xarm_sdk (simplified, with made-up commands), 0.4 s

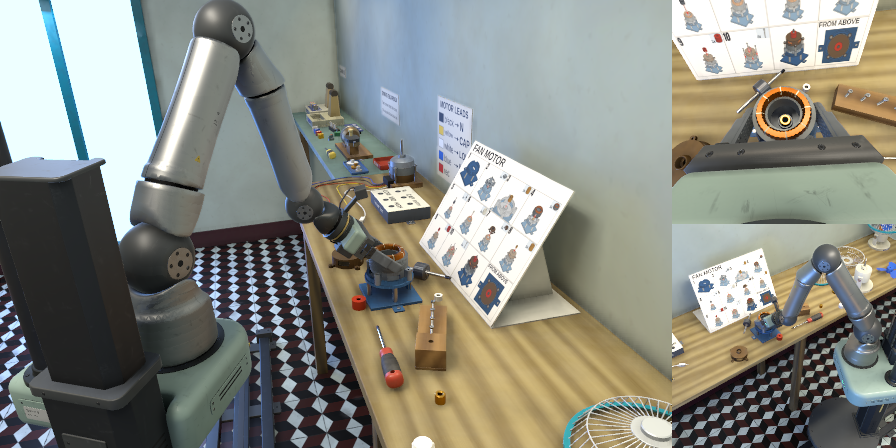R 429 -282 92, 36 -67 -65, -88 -47 0, 83. Base. Camera -613 -518 610, 88 29 -38, 29 -95 -7
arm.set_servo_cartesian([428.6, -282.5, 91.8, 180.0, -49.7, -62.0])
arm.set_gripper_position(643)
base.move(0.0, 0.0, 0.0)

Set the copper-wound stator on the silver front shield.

arm.set_servo_cartesian([428.6, -282.4, 90.8, 180.0, -49.7, -61.9])
arm.set_gripper_position(759)
